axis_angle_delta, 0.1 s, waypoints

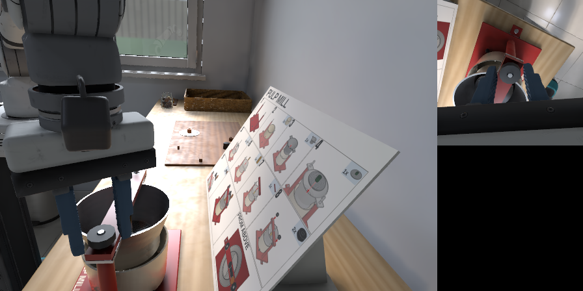R 438 -523 1015, 1 1 -100, -85 -52 -1, 35. Base. Camera 541 -743 1202, 7 93 -36, 100 -5 6

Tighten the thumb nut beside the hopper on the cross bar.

position: 0.1 0.0 0.0; rotation: -0.01 -0.02 1.00 27.0
base: 0.0 0.0 0.0
